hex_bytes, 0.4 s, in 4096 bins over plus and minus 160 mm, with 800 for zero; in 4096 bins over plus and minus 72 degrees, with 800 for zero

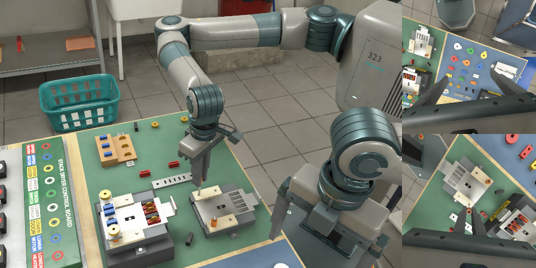R 36 746 666, 0 100 0, -63 0 -78, 15. L 213 551 327, 0 100 0, 74 0 -67, 128. Base. Camera 845, 4 66 75, 100 -5 0

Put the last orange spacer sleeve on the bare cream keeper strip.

815803823800800800FFF800800800800800800000800800800
